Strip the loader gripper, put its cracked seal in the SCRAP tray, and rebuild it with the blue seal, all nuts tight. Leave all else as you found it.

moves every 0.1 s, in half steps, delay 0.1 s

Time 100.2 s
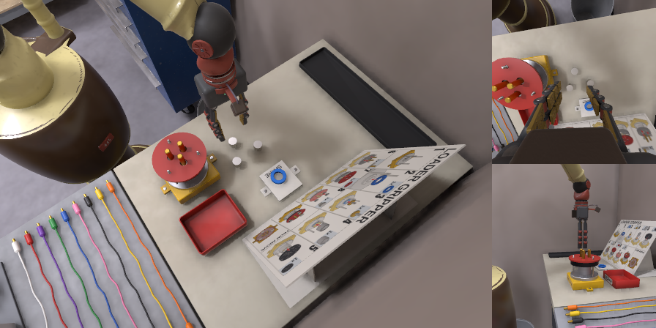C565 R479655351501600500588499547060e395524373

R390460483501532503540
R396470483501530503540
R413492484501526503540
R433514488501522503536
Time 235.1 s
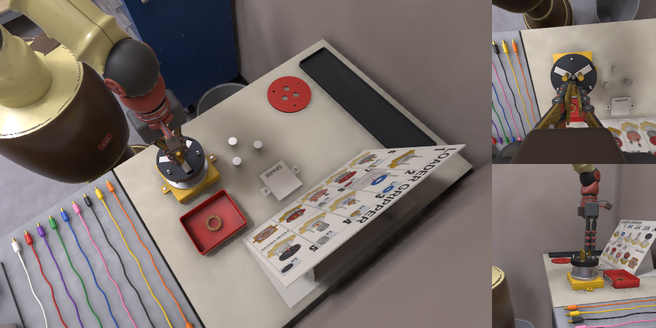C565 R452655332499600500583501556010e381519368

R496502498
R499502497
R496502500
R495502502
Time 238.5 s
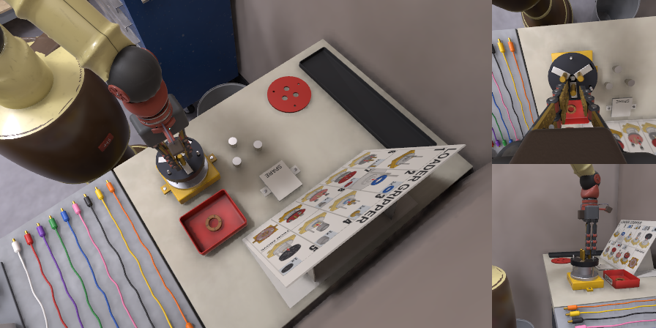C565 R453658332500600500583500556024e381519367

hold
hold
R496468498
R497442501500500500540
R503430508500498500540
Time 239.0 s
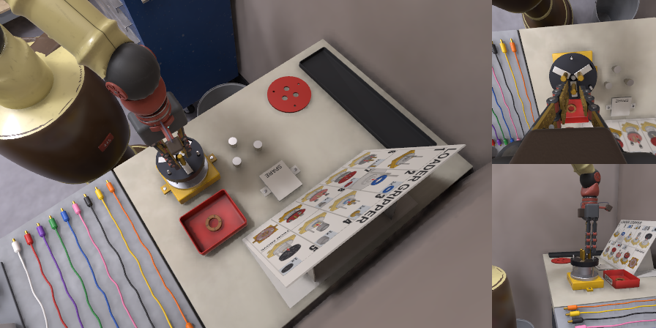C565 R453654332500600500583500556024e380519368

R510440517502496501540
R524462530502496501540
R537486545500496500540
R548514560500494500540
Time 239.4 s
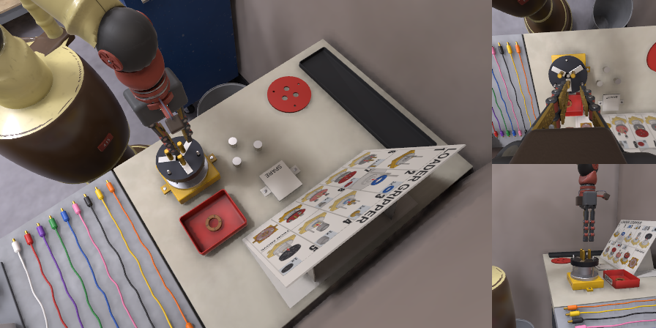C565 R456644337500600500581500558029e377515371

R556532572500494500540
R560542578501494498540
R560546578501492498540
R558546577503492499540
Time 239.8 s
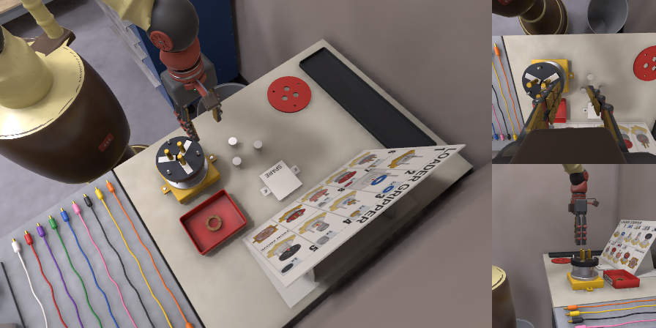C565 R469652351499600499579501562063e386519374

R558548577503494499540
R560548578502494496540
R560548578502492496540
R560548578501492498538
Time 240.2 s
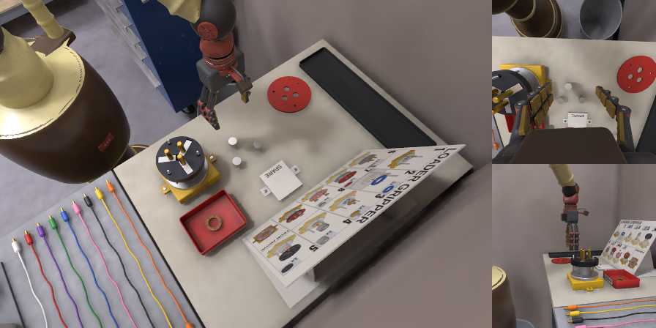C565 R482662368499600500576501566099e399526379

R561548576501492498500
R561548576501494498500
R561546576502494496500
R561546576502494496500
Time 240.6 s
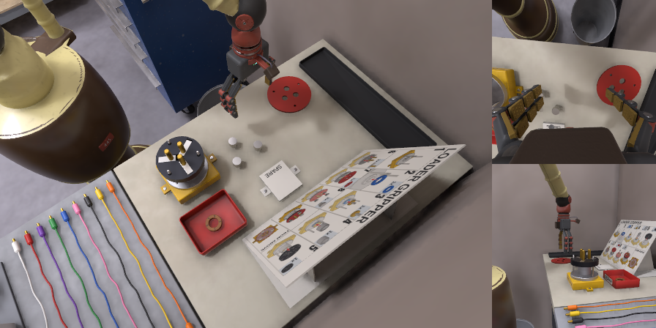C565 R495673384498600499572502569132e412536386

R559546576502492496500
R557546575501492498500
R556544572503494499500
R546536559503494497500
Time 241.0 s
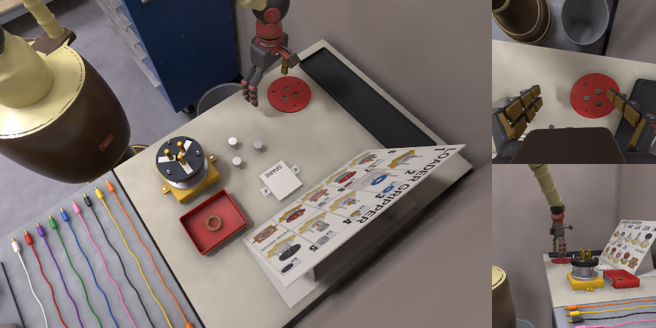C565 R507683399498600499568502573132e423548393

R532526542502496496500
R515510522
hold
hold
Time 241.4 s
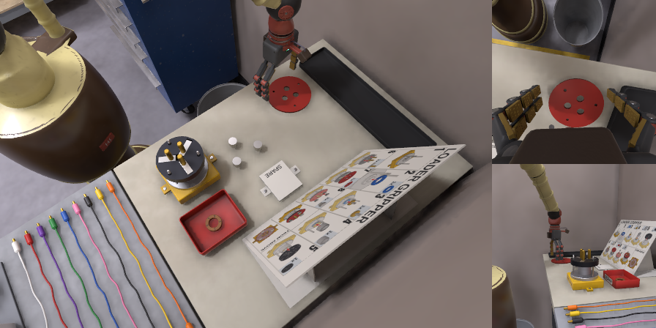C565 R514688407499600499567501574132e429556398

hold
hold
hold
R500496500
